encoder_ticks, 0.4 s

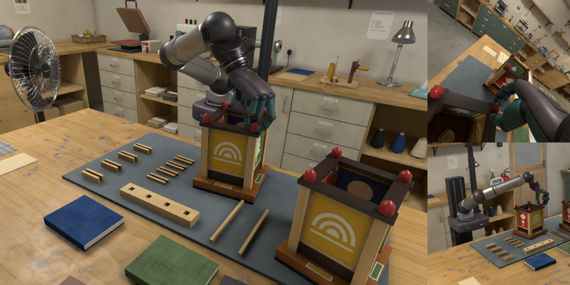R joints 3 65 96 54 -56 75 -26, 567 377 232, 0 1 -100, 13 99 1, 23, tips 15 26 125, 24 64 125, 6 65 125, -10 42 59, -21 41 54. Torso joints 615. Base. Camera 1188 608 493, -79 -44 -44, -50 86 5
2077,2788,3135,2662,1413,2900,1750,23,15,26,125,24,64,125,6,65,125,-10,42,59,-21,41,54,615,0,0,2048

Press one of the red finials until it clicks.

2062,2769,3136,2627,1425,2925,1742,32,15,23,125,24,70,125,6,70,125,-10,42,64,-21,41,57,615,0,0,2048
